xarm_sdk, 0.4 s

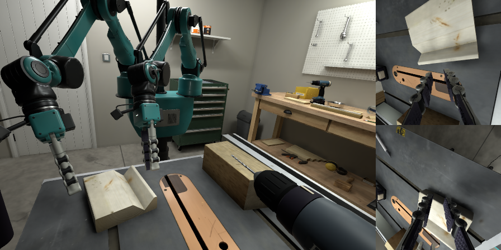R 700 -409 78, 43 26 -86, -86 -17 -48, 26. L 662 -222 76, 47 0 -88, -87 -18 -47, 27. Camera 1114 -334 358, -85 40 -34, 41 91 7
right.set_servo_cartesian([699.6, -408.9, 77.6, -150.9, 8.9, -73.8])
right.set_gripper_position(191)
left.set_servo_cartesian([662.0, -222.1, 75.9, -152.0, -4.7, -81.0])
left.set_gripper_position(197)

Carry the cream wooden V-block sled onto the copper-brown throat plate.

right.set_servo_cartesian([697.4, -398.4, 35.0, -150.4, 8.5, -74.2])
left.set_servo_cartesian([665.0, -233.9, 33.6, -152.4, -5.3, -81.5])
